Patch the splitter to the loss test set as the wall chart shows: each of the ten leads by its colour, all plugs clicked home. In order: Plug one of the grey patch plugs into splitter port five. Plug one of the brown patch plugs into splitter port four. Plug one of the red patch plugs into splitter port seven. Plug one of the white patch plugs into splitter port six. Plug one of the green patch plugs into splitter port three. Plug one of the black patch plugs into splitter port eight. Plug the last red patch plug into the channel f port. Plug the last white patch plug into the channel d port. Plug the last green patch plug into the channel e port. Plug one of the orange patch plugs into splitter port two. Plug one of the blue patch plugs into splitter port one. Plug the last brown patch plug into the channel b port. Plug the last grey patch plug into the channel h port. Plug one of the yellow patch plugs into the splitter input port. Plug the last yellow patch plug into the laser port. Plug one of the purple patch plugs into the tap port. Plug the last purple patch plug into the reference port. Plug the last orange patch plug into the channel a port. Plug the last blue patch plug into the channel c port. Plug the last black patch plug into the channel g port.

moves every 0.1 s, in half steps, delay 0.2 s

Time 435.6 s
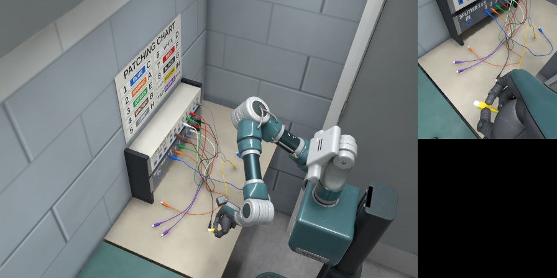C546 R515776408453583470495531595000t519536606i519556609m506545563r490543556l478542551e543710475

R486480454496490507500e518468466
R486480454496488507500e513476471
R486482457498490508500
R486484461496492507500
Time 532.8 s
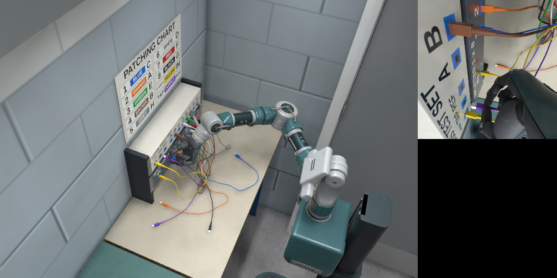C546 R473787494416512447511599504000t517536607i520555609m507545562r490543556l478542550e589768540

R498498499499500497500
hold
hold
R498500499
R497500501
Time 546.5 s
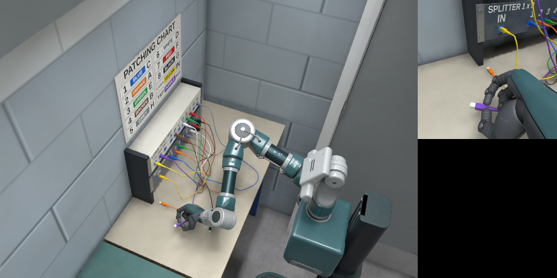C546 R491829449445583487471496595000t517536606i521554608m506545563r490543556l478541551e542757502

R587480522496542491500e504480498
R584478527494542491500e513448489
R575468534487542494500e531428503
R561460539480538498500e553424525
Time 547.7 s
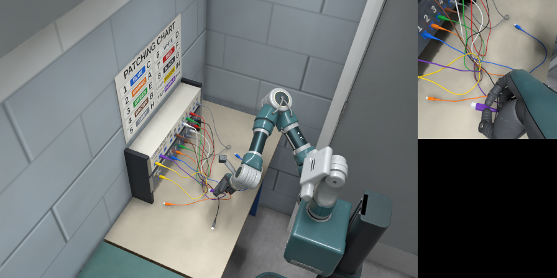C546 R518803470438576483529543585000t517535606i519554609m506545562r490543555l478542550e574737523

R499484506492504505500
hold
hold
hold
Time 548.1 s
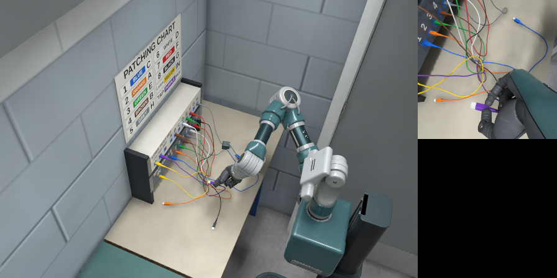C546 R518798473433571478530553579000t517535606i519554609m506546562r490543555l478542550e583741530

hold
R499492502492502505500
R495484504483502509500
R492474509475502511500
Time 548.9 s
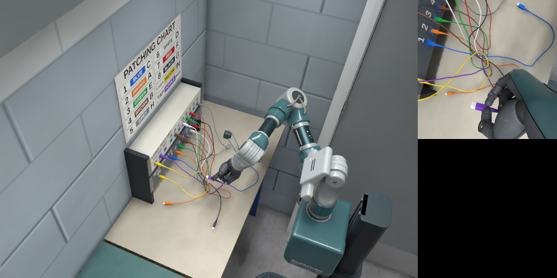C546 R514790476425556465526574562000t517535606i519554609m506546562r490543555l478542550e595748537

R469472524461504518500
R460478527460504520500
R455480529460504520500t502508496i502492495m500499501e538534511
R448484536461504518500t501510495i502490494r500500501
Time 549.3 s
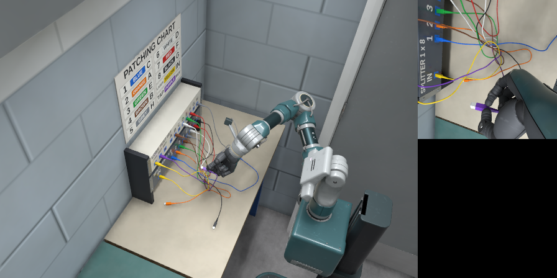C546 R509784480418536456518590541000t517535606i519554609m506546562r490543555l478542550e603755540

R440488545464504518500t502511494i503489493
R433500557471502513500t502513493i502488491
R428510561481500507500t502514493i503487491
R432518555490498505500t502515492i503486490
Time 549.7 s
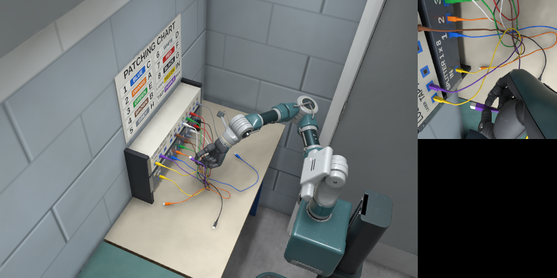C546 R494781491413511451506599512000t517535606i519554609m506545563r490543556l478542550e608764543

R440522545
R454520533
R469512521t502513493i502488491
R486506508t501508496i501491494m500501499r500500499
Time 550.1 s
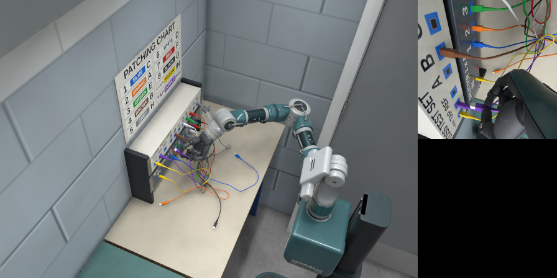C546 R481785501414506450503600507000t517536606i519554609m506545563r490543556l478542550e601767543

Rt501506497i501493495
hold
R501498498
R499500497t501507497
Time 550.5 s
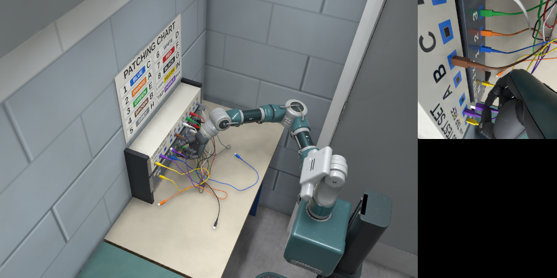C546 R479786503414506450503600507000t517535606i519554608m506546562r490543555l478542550e599767542

R491502495496500491500
R484504495493500484500
R479502496494500487500e467490492
R481502500496502491500e478490494
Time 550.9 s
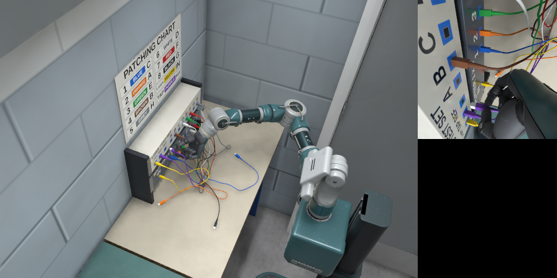C546 R478787503414509450507600505000t517535606i519554608m506546562r490543555l478542550e598767542

hold
R498498499
hold
hold
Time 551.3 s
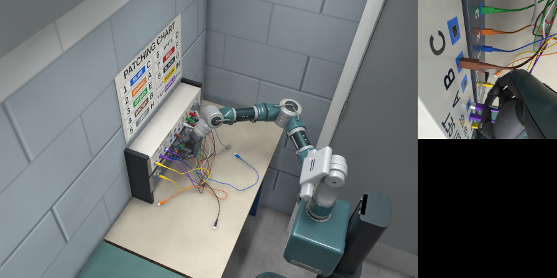C546 R475787503414513450513599503000t517535606i519554608m506546562r490543555l478542550e593765541

R499500497
R497500498
R497500498
R497500498
R497500501
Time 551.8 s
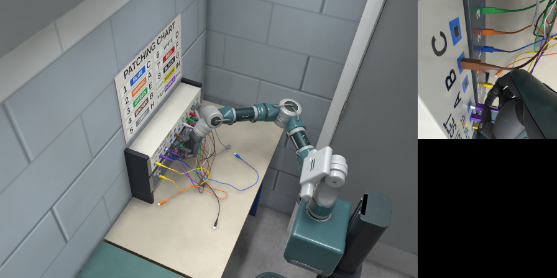C546 R474788503414513450513599503000t517535606i519554608m506546562r490543555l478542550e592765541

R497498501i501492495m500499501
Ri501493496
Ri501492495
Rt502509496i502491495
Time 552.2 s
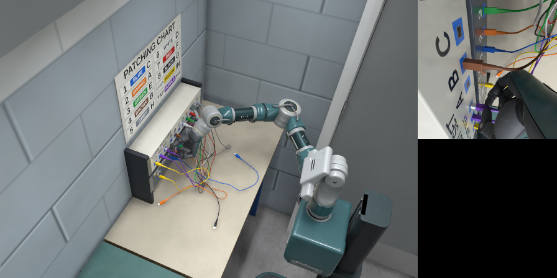C546 R474788503414513450513599503000t517535606i519555608m506545563r490543555l478542550e592765541

Rt502511495i502490494
Rt503513493i503488492
R499498502t503514493i502487491
R501496503t503513493i503488492
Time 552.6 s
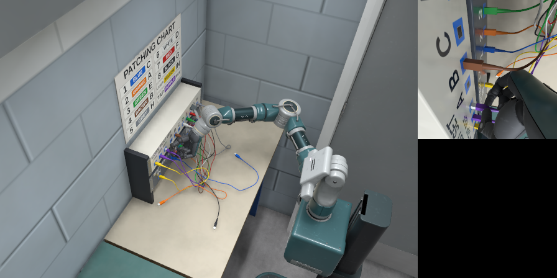C546 R474788503414513450513599503000t517536606i519555609m506545563r490543555l478542550e592765541

R501496503t503514492i503487491
Ri503486491
Rt502515492
hold
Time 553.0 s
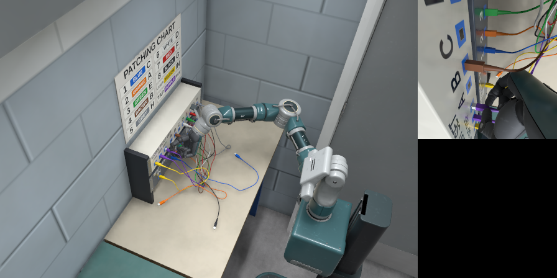C546 R474787504414513450513599503000t517536606i519555608m506545563r490543555l478542550e592765541

Rt503517490i504483489r499500500l500499501
R500498500498500499500t504522486i505479484
R497496501499500497500t504522485
R496496500499500497500
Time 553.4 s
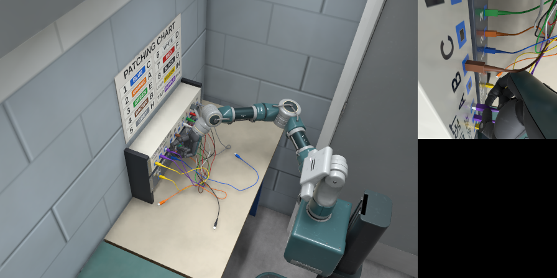C546 R474787504414513450513599502000t516536606i519555609m506545563r490543556l478542551e592765541

R495496501499500497500i505478483
R493496503499500497500
R492496502499500497500t505522485
R491496499499500497500
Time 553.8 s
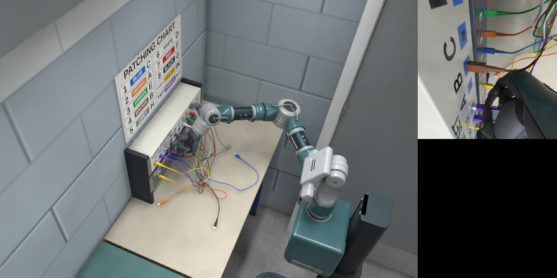C546 R473787505415514450516599502000t516536606i519555609m506545563r489543556l478542551e591765540

R490496501
hold
R492496502500500500500
R489496503
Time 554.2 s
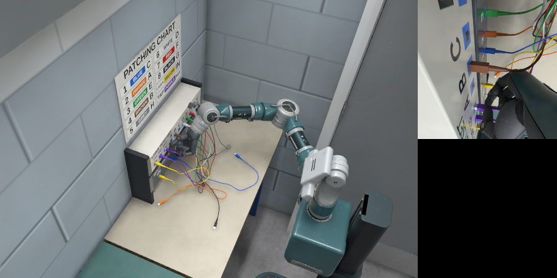C546 R473787505415516450518598501000t515537606i519555609m506545563r489543556l478542551e589765540

hold
R493496500
hold
hold
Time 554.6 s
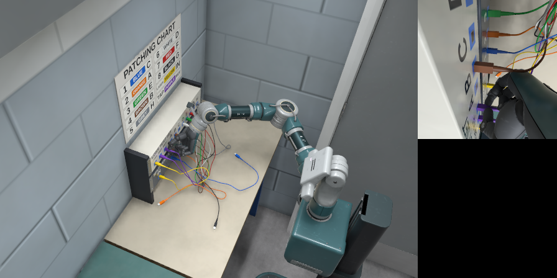C546 R472787505415516450518598501000t515537606i519555609m506545563r489543556l478542551e588765539

R496498500
hold
R497498498
R499500497
R500500496
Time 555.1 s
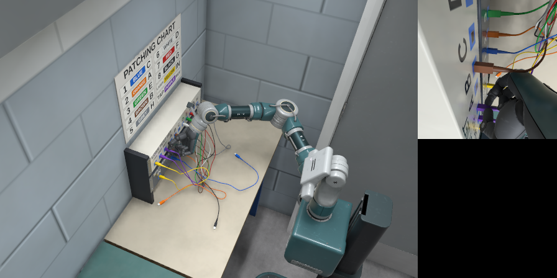C546 R472787506415516450518598501000t515537606i519555609m506545563r489543556l478542551e588765539

R503500495
hold
Rt505520487i504479483
Rt504516491i503482487m500501499r500501499l500501499
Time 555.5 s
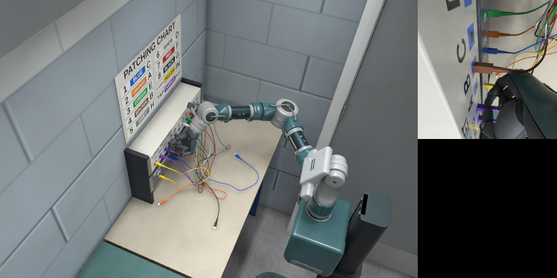C546 R472787505415516450517598501000t515537606i519555610m506545563r489543556l478542551e589765540

Rt504512494i503486491m500501498
R502500497t503510495i502488492m500501499
Rt503507496i502492494m500499502r500499502l501500501
Rt502500499i500501497m500499506r500499503l501499504
Rt502495501i499507498m500499508r501496507l501498506
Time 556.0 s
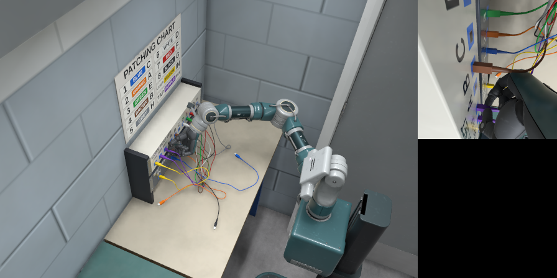C546 R472787505415516450518598501000t516536606i518555609m506546562r489544555l477543550e589765540

Rt501494502i498508499r500498506l501498505
Rt501494502i499507500m500500504r500499504
Rt500498499i499503500r500500502l500500502
Rt500500499m500500502r500500502l500500502
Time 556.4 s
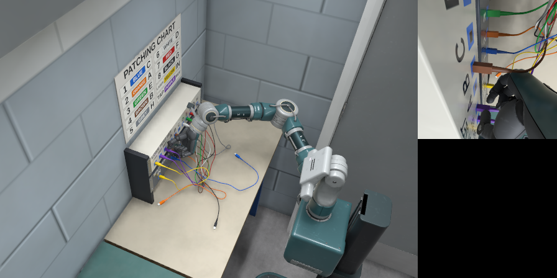C546 R472787505415516450518598501007t517531607i518562607m506544570r490540562l478540556e589765540

Rt500501499i500499500m500500502r500500502
Rm500500502r500500502
R503498495m500500502r500500502l500499501
R512498491
R526498488m500499501
R544498485l501500501
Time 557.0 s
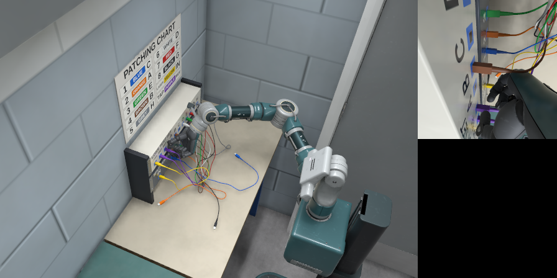C546 R472787505415516450518598501008t518531606i518563607m506544573r490540565l478540559e590765540

R560498482501498498500
R565496485509498496500
R560494485520496491500
R547490484526496488500
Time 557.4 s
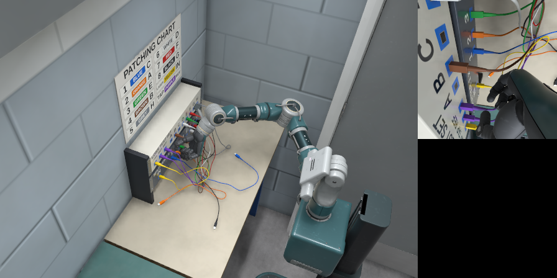C546 R482787502415517449518598502007t518531606i518563607m506543574r490540566l479539560e599765542

R536490482529494487500e503470495
R530490485526494488500
R526490488523496488500
R521492489519498493500
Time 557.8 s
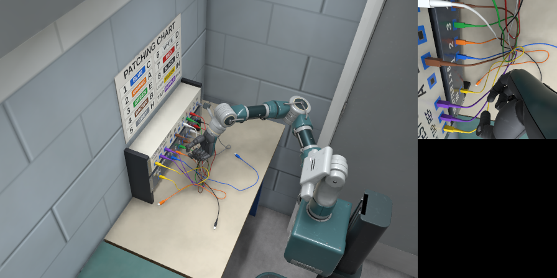C546 R491786500419531451525595519007t518531606i518563607m506543574r490540566l479539560e601761542

R513494489513498494500
R507498492507498497500
hold
R501500498
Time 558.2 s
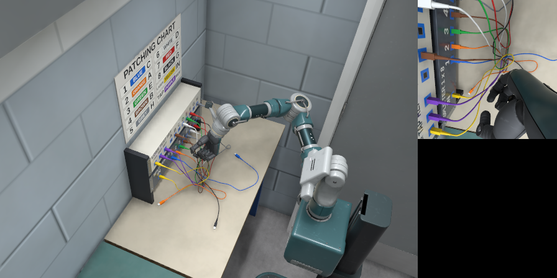C546 R496785498422543454530590533007t518531606i518563607m506543574r490540566l479539560e600757540

hold
R503498495501500498500t500499500i500501500
R513500487505498496500
R523502474511496493500
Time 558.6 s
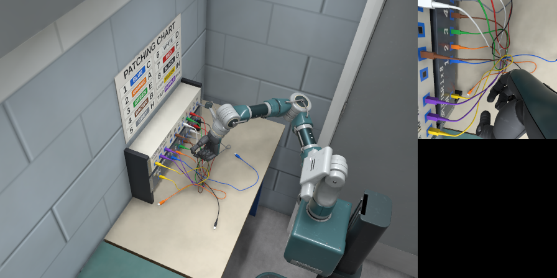C546 R496785498422543454530589533007t518531606i518563607m506543574r490540566l479539560e600757541

R522506464521492489500
R513510456527488486500
R507512453533486485500
R507512453535486484500e449458472
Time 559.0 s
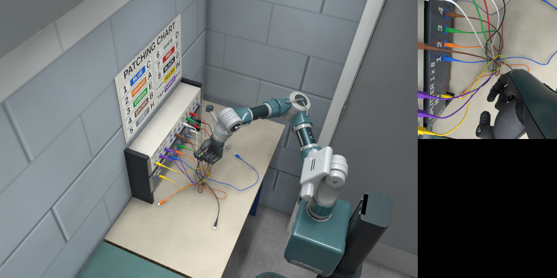C546 R500787492429555456534582546009t518530606i518564608m506543574r490540566l479539560e596753539

R510510452537484485500
R508512451538482488500
R506518452538482491500
R501522452537482492500
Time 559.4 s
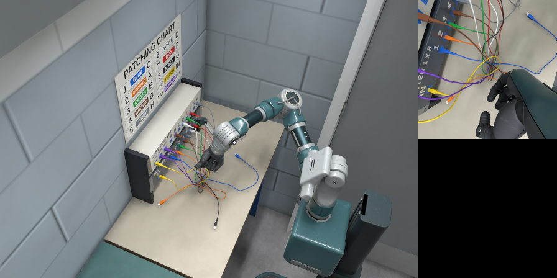C546 R502790484439571464536565567009t518530606i518564608m506543574r490540566l479539560e587746534

R497528451538480495500
R493534454540480496500
R486542454539478498500
R479550454538476499500
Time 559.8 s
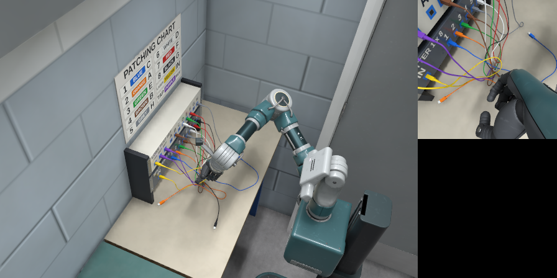C546 R502797474448583480526538589009t518530606i518564608m506543574r490540566l479539560e571739522

R476556455537474501500e431496437
R473560456536474503500e432500431
R468566457536472506500e432514431
R461572467536472506500
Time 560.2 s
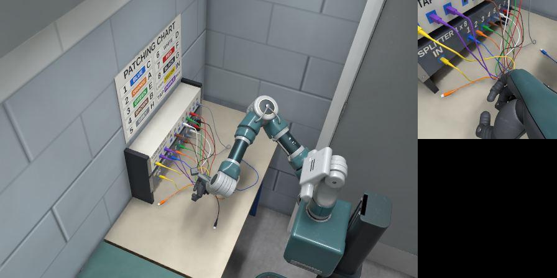C546 R497809465450586494508512599009t518530606i518564608m506543574r490540566l479539560e556738509

R450576493527478505500
R442576519517482506500e465560493
R443566540510488503500e482568522
R449554549503494502500
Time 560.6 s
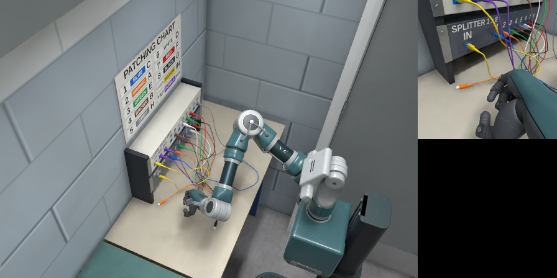C546 R486825464447585502490491599009t518530606i518564608m506543574r490540566l479539560e545746500

R461534544
R475516534
R488504521
hold
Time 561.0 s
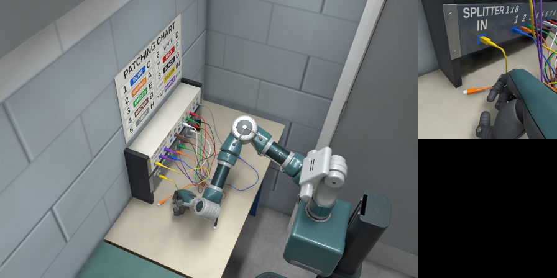C546 R478833472447584502487489599009t518530606i518564608m506543574r490540566l479539560e544753504

hold
hold
R491504506500492500500
R482508515502486501500
R477512519501484503500
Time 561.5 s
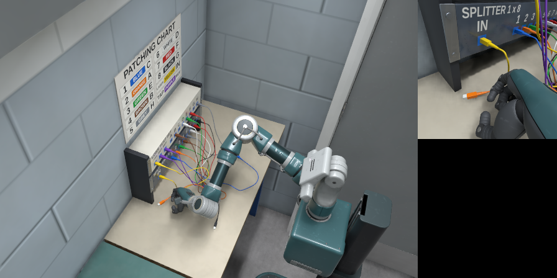C546 R477833474446584502487490599009t518530606i518564608m506543574r490540566l479539560e546754506

R476512516499484502500
R475510518499486502500
R475508518499488502500
R475508518
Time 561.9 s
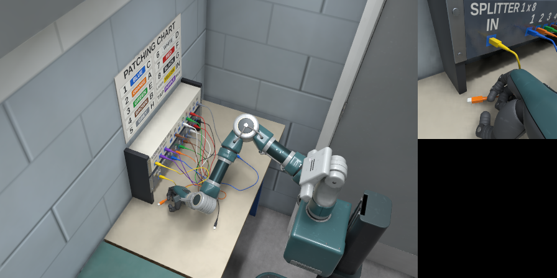C546 R472836477446584496477490597009t518530606i518564608m506543574r490540566l479539560e547755509

R479510515
R486518508
R495522501
R498514499
